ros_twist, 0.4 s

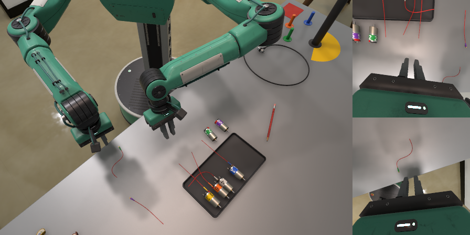R 737 8 73, 3 1 -100, 69 -73 1, 15. L 669 227 84, 22 21 -95, 70 -71 0, 15. Camera 1028 307 814, -50 -8 -86, -15 99 0

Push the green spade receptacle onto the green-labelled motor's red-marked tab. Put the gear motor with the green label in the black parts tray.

right_twist: {linear: {x: -0.025, y: 0.078, z: -0.022}, angular: {x: 0.00, y: 0.00, z: 0.00}}
right_gripper: {position: 0.015}
left_twist: {linear: {x: -0.065, y: 0.224, z: -0.017}, angular: {x: -0.02, y: 0.01, z: 0.02}}
left_gripper: {position: 0.015}
